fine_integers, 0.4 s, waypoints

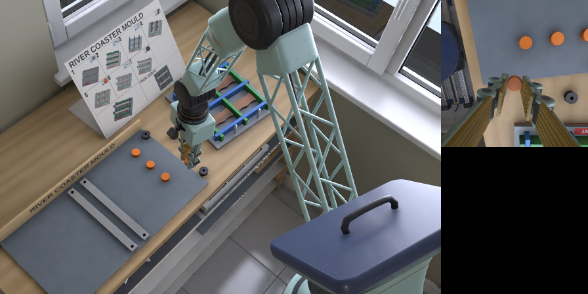R 629 -129 886, 0 1 -100, 96 -27 0, 26. Camera 72 567 2289, 30 -47 -83, -76 -65 9
62901,-12895,88647,-24951,-19007,-80,2620

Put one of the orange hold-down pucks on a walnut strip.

68889,-27085,89015,-25164,-18795,-45,0
